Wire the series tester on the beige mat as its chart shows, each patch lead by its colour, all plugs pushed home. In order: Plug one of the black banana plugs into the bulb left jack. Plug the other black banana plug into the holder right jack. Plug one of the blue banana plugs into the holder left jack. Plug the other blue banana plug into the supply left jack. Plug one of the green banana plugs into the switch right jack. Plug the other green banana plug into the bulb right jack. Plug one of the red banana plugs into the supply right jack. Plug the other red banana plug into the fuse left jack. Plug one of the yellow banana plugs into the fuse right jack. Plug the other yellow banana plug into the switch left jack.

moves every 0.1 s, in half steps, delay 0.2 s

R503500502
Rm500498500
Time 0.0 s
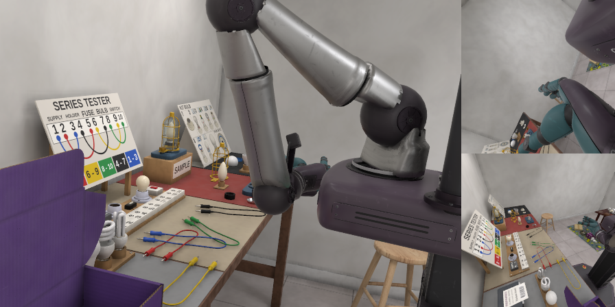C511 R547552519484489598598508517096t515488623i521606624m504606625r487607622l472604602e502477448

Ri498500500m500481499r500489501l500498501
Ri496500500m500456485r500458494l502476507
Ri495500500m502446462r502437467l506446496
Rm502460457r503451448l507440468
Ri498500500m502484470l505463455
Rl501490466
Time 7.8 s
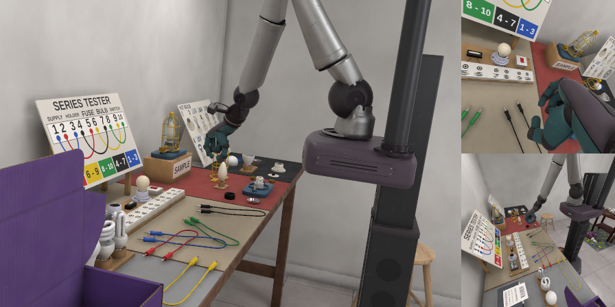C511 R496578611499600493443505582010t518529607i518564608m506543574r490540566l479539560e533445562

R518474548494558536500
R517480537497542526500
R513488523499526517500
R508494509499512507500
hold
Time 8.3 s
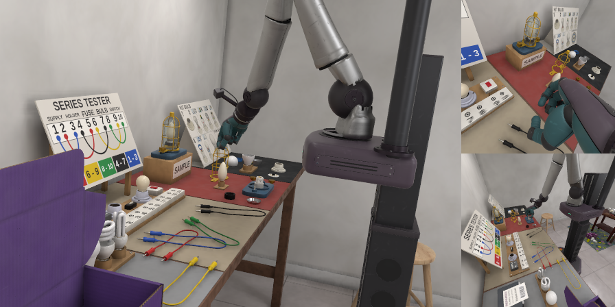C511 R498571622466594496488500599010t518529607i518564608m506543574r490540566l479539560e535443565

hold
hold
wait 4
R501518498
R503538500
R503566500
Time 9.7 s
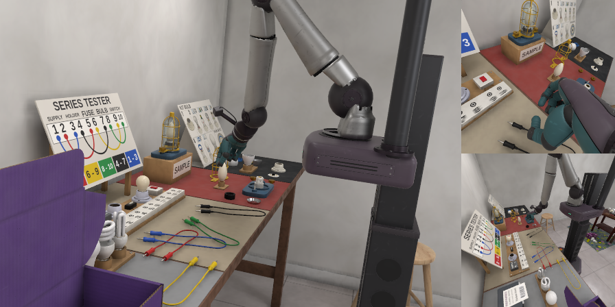C511 R498588623465594497491500600010t518529607i518564608m506543574r490540566l479539560e522454572

R504580498
R504560501
R504534501
hold
hold
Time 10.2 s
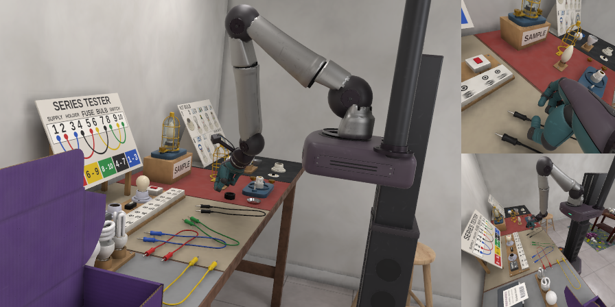C511 R498607623464593497491500600010t518529607i518564608m506543574r490540566l479539560e508475580

hold
R493512499
R486526499
R478542495
R477550494500498500500
R478554495
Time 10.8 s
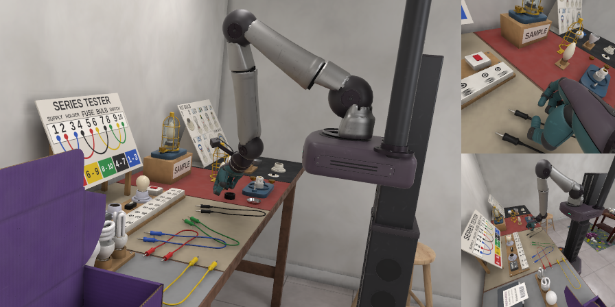C511 R497610622464593497491500600010t518529607i518564608m506543574r490540566l479539560e506479580

R484550498
R491542498
R496530499
R500518500
hold
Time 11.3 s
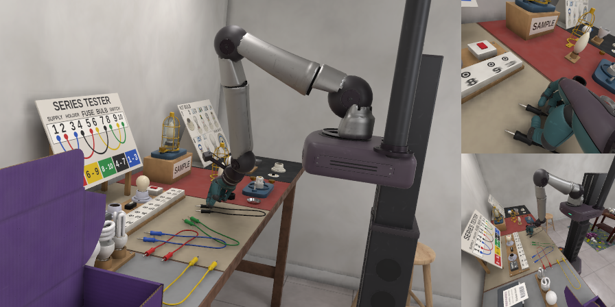C511 R493621621465593496490500600010t518529607i518564608m506543574r490540566l479539560e501490580

R501510496
Rt498498501
Rt498497501
Rt498496501
Rt498495501
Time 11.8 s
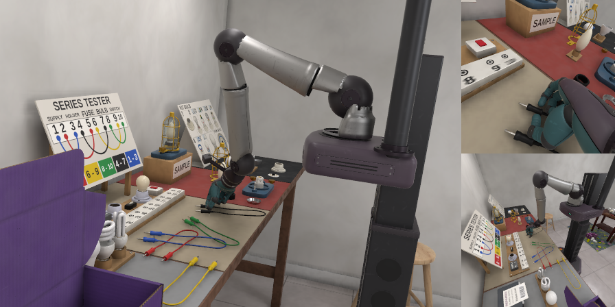C511 R492623622464593496491501600007t519532606i518564608m506543574r490540566l479539560e501491581

Rt498494502
R502504494
R502502494t498500502i500495500
Rt499501501
R502502494t499502500i500495500
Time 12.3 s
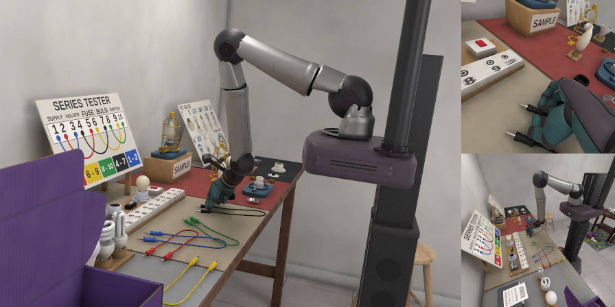C511 R492623622464593496491501600008t518531606i518564608m506543574r490540566l479539560e501491581

Rt500502500i501495500
R502502497t500502500i500501500
Rt500502501i500502500
Rt500500499i501496498r500500499
Rt500500499i501494498m500500498r500500498l500500498
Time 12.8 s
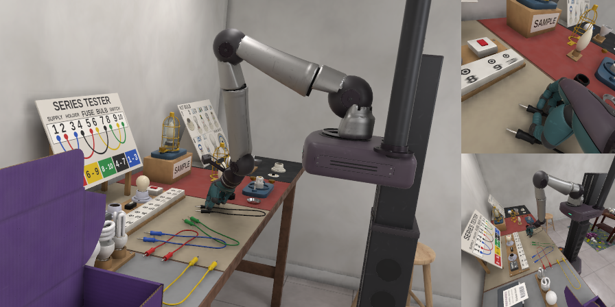C511 R492623621464593496490501600001t518535606i518559608m506543574r490540566l479539560e501491580

Rt500500499m500500497r500500497
Rt500503499i500495499m500500497r500500497l500501498
Rt500505498i500495498m500500497r500500497l501501498
Rt500506498i501494498m500500497l501501498
Rt500507497i501493497r500501498l500500498
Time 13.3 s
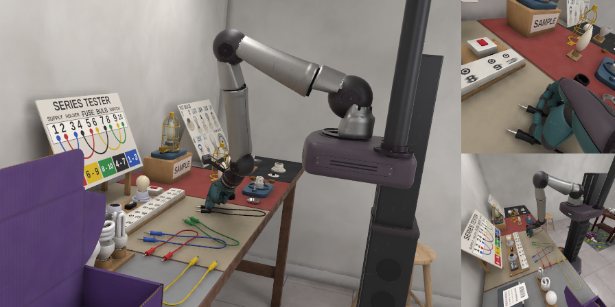C511 R492623621464593496490500600001t518534606i518557608m506543571r490540563l478540557e501491580

hold
Rt500508497i501492496m500500498r499501498l500500499
hold
Rt501509496i502491495m500501498l500501499
hold
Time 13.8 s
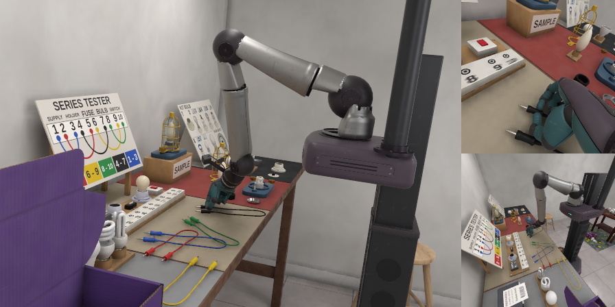C511 R492623621464593496490500600001t518535606i518557608m506544568r490542560l478540555e501491580

Rt501510495i502489494m500501499r500501498l500501498
hold
R501494498t501511494i503488493m500500498
R498476499
R494454498503496500500t501512494i500488493m500500498r500500499l501500499
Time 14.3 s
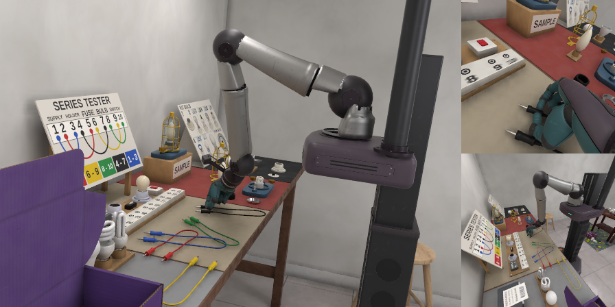C511 R492623621464593496490500600001t518535606i518557608m506545566r490542558l478541553e501491580

R487436494510490500500t501509496i494492495r500501498
R479432488518482499500t502507497i493494496m500500499l500500499
R476438486525476497500e503470423
R473448486531470497500t503507496i499494496
R476458486532468498500
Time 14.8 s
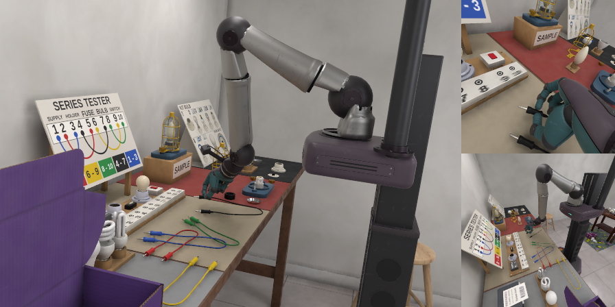C511 R489612620465594500483493598001t517534607i520556609m506545563r490543556l478541551e503483575

R477466487532468498500
R479472488532468498500t502508496
R480474489532468498500
R480478489532468498500
R480480489532468498500
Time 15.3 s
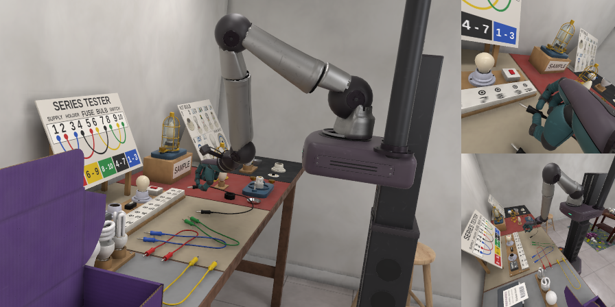C511 R484604618466593515460471587002t518534607i519557608m506545563r490543556l478541551e502483560

R479482488532468498500
R480482489532468498500
R480482489532468498500
R482484491532468498500
R480486489532468498500
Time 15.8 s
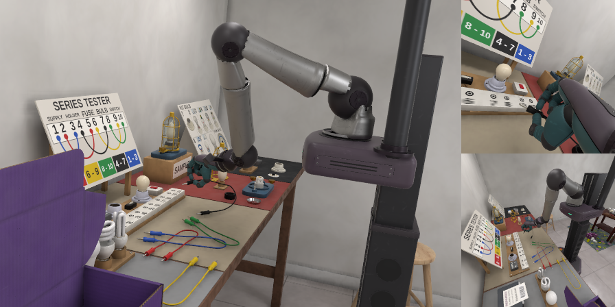C511 R479599615462588529440453565002t518534607i519556608m506545563r490543556l478541551e501489549

R482486491532468498500e497544459
R480488489532468498500
R480488489532468498500
R481490492532468498500t502508496i500494497
R481490492532468498500
